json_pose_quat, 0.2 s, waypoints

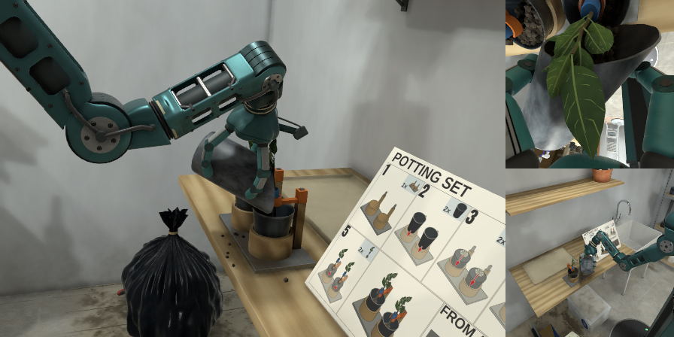R 532 -94 1056, -8 27 -96, -92 -38 -3, 102, tips 0 -74 150, 47 27 153, -44 25 153. Base. Camera -69 -717 1367, 68 66 -32, 71 -70 7
{"arm": {"position": [0.532, -0.094, 1.056], "rotation": [0.092, -0.824, 0.548, 0.109], "gripper": 0.102, "thumb": [0.000, -0.074, 0.150], "index": [0.047, 0.027, 0.153], "middle": [-0.044, 0.025, 0.153]}, "base": [0.000, 0.000, 0.000]}

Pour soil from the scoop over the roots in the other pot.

{"arm": {"rotation": [0.094, -0.824, 0.547, 0.110], "gripper": 0.087, "thumb": [0.000, -0.047, 0.152], "index": [0.034, 0.019, 0.151], "middle": [-0.034, 0.019, 0.151]}}
